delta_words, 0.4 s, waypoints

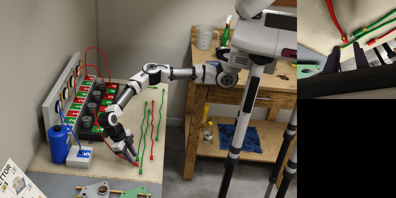R -15 1038 1100, 49 87 -6, 35 -13 93, 29. Base. Camera 1087, 3 55 84, 100 -5 0

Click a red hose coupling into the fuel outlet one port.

R right 10 down 27 near 2 tipaway 0 close 3 B500500500
